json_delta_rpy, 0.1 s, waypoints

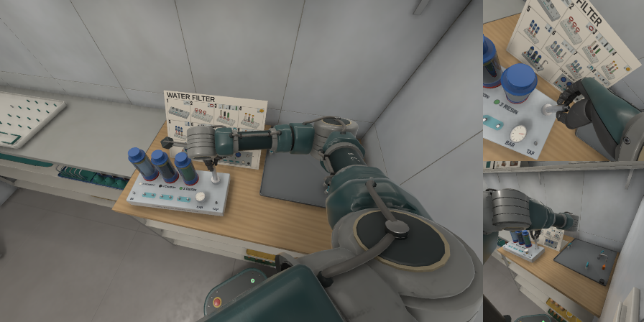R 490 -107 171, -13 9 -99, 83 -54 -16, 11, tips 14 33 124, 24 58 124, 5 60 125, -11 43 55, -22 42 51. Base. Head -27 56. Camera 116 -36 737, 50 -25 -83, -45 -89 0

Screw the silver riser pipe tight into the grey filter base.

{"arm": {"position": {"x": 1.8, "y": -0.9, "z": 0.0}, "rotation": {"roll": -0.3, "pitch": 0.8, "yaw": 27.8}, "grip": 0.19, "thumb": {"thumb_x": 0.1, "thumb_y": -4.3, "thumb_z": -0.8}, "index": {"index_x": -0.1, "index_y": 5.2, "index_z": -0.2}, "middle": {"middle_x": 0.0, "middle_y": 5.2, "middle_z": 0.0}, "ring": {"ring_x": 0.2, "ring_y": -0.5, "ring_z": 0.0}, "little": {"little_x": 0.4, "little_y": 0.0, "little_z": 0.0}}, "head": {"pan": 0.1, "tilt": 0.0}}
